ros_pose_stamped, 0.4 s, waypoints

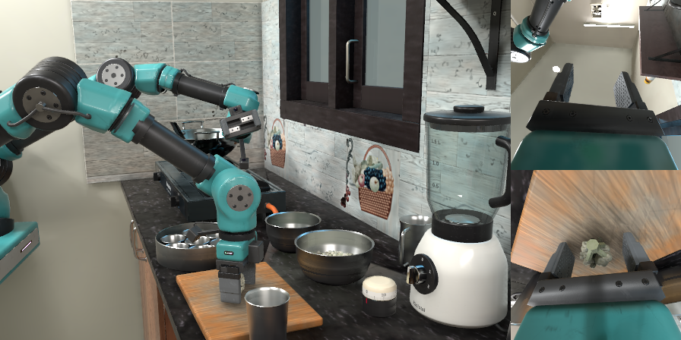R 741 -365 33, 0 0 -100, 35 94 0, 79. L 764 -58 319, 1 -98 19, 96 6 26, 66. Camera 725 -1323 465, 6 98 -20, 100 -6 -2
right_pose: {position: {x: 0.7410, y: -0.3650, z: 0.0334}, orientation: {x: -0.180, y: -0.984, z: 0.002, w: 0.001}}
right_gripper: {position: 0.0791}
left_pose: {position: {x: 0.7645, y: -0.0583, z: 0.3192}, orientation: {x: 0.503, y: 0.387, z: -0.468, w: 0.615}}
left_gripper: {position: 0.0664}

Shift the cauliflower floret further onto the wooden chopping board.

right_pose: {position: {x: 0.7410, y: -0.3650, z: 0.0442}, orientation: {x: -0.179, y: -0.984, z: 0.002, w: 0.001}}
left_pose: {position: {x: 0.7645, y: -0.0582, z: 0.3184}, orientation: {x: 0.503, y: 0.387, z: -0.468, w: 0.615}}
